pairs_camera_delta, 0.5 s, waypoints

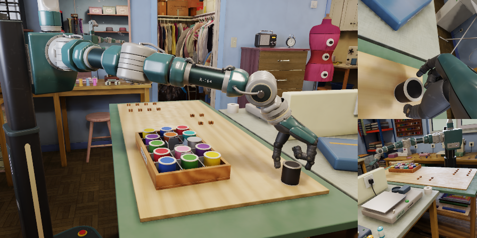R 292 116 693, -2 96 29, 100 5 -8, 40, tips 15 9 124, 15 84 125, 7 43 74, -10 41 66, -21 39 60. Base. Camera 369, 1 -96 -29

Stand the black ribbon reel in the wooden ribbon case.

position x=-3 y=+0 z=+2 rotation rx=+0.0 ry=-0.1 rz=-0.1 grip=-28 thumb thumb_x=+1 thumb_y=+18 thumb_z=-1 index index_x=+1 index_y=-19 index_z=-2 middle middle_x=+0 middle_y=+0 middle_z=-2 ring ring_x=+0 ring_y=+0 ring_z=-2 little little_x=+0 little_y=+0 little_z=-2 | base forward=+0 left=+0 turn_left=+0.0
